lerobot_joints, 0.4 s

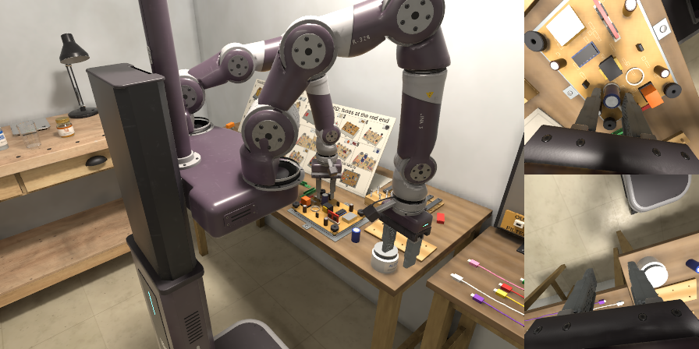R joints 44 26 35 115 -4 4 -32, 258 -383 145, -1 0 -100, 13 99 0, 50. L joints -28 66 4 95 1 15 71, 423 -4 61, -1 0 -100, -71 71 0, 34. Torso joints 806. Base. Camera -324 -693 678, 51 72 -47, 80 -60 -5
{"right_j1.pos": 44.3, "right_j2.pos": 25.9, "right_j3.pos": 35.4, "right_j4.pos": 115.2, "right_j5.pos": -4.4, "right_j6.pos": 3.5, "right_j7.pos": -32.2, "right_grip.pos": 53, "left_j1.pos": -27.7, "left_j2.pos": 65.8, "left_j3.pos": 3.7, "left_j4.pos": 95.3, "left_j5.pos": 1.4, "left_j6.pos": 15.3, "left_j7.pos": 71.3, "left_grip.pos": 36, "t1.pos": 805.9, "forward.pos": 0.0, "left.pos": 0.0, "turn_left.pos": 0.0}

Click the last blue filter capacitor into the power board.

{"right_j1.pos": 23.3, "right_j2.pos": 22.4, "right_j3.pos": 48.0, "right_j4.pos": 107.7, "right_j5.pos": -4.0, "right_j6.pos": 2.1, "right_j7.pos": -35.4, "right_grip.pos": 51, "left_j1.pos": -21.7, "left_j2.pos": 56.9, "left_j3.pos": 2.5, "left_j4.pos": 111.3, "left_j5.pos": 3.7, "left_j6.pos": 9.4, "left_j7.pos": 57.4, "left_grip.pos": 36, "t1.pos": 802.7, "forward.pos": 0.0, "left.pos": 0.0, "turn_left.pos": 0.0}
